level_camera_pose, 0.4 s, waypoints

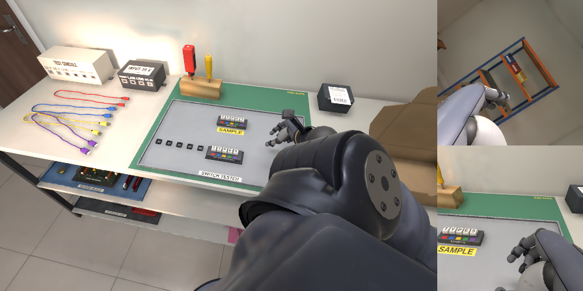R 180 535 477, -53 82 22, 40 0 92, 25, tips 16 20 124, 15 75 126, 7 44 74, -10 40 66, -22 39 60. L -600 83 15, -61 -13 78, 79 3 62, 96, tips 15 12 123, 21 -106 124, 4 -106 125, -13 -107 122, -28 -104 102. Base. Head -52 50. Camera 1479, 0 77 64, 100 0 0
R545634369447582522540500592025t500500500i500500500m500500500r500500500l500500500 L350521254439487578579503562096t500500500i500500500m500500500r500500500l500500500 B500500500 E500500

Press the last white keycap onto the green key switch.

done
